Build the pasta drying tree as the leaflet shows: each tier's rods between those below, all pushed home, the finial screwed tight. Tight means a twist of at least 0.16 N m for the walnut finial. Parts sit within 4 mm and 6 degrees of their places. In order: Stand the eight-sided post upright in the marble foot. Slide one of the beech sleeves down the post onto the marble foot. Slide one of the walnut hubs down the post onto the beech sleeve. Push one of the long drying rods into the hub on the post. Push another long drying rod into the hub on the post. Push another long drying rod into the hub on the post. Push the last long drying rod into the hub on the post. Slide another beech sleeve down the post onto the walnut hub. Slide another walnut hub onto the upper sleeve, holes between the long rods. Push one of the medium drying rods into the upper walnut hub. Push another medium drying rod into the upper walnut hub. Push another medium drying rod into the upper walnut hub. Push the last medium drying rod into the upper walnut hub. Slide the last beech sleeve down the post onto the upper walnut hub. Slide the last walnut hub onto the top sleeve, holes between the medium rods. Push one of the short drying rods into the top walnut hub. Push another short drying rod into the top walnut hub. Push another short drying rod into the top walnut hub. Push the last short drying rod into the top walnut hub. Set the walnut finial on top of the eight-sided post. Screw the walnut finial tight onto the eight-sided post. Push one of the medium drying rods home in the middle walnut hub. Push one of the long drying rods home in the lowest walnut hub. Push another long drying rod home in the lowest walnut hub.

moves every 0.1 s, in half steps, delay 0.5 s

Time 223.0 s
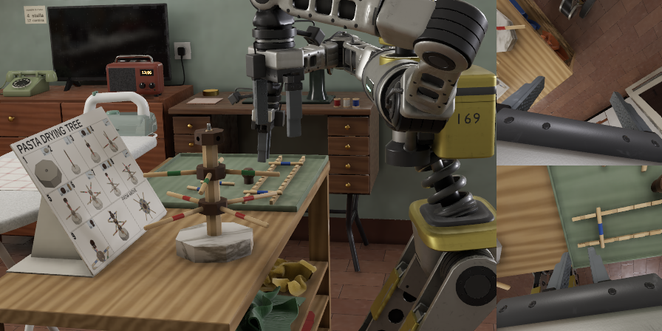C514 R502621747495600500521501598029e560561794 L507566581500600500540500408110e568528544

hold
hold
R500524500
R500546500
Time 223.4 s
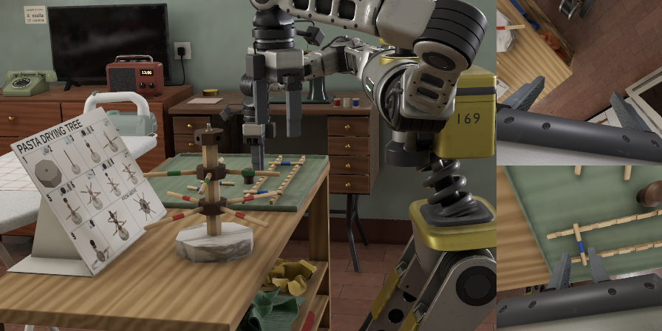C514 R500629757500600500523500597029e561562794 L507566581500600500540500408110e568528544

R500558500
R497554501
R500546500
R500534500
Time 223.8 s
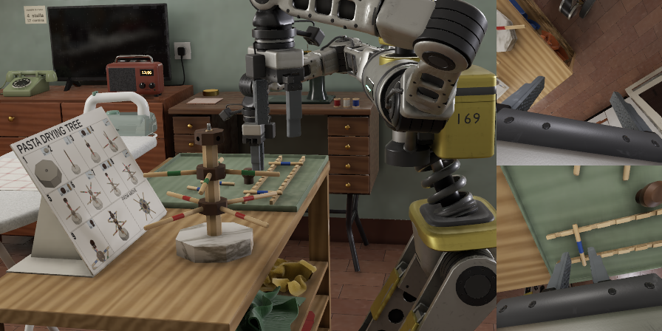C514 R500629757500600500523500597029e561562794 L507566581500600500540500408110e568528544

R500518500
hold
hold
R500498500499500502471
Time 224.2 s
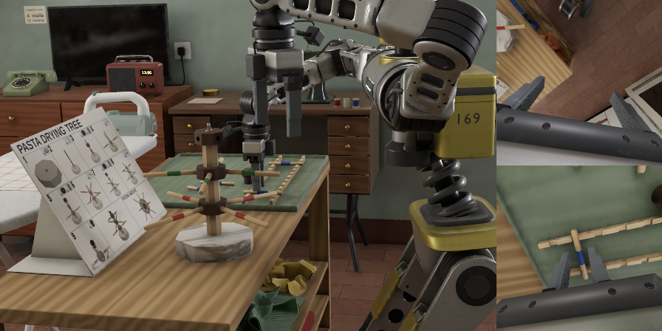C514 R500642757500600500523500597029e557564793 L507566581500600500540500408110e568528544

hold
R500500500500500500500
hold
hold
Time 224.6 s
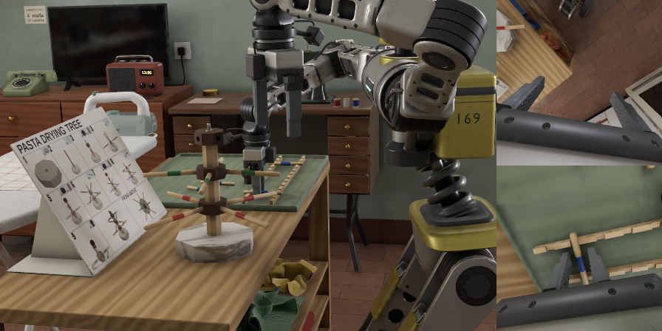C514 R500644757500600500523500597029e557564793 L507566581500600500540500408110e568528544

hold
R499474497
R500448493500498500500
R496432473500490500500e495482497
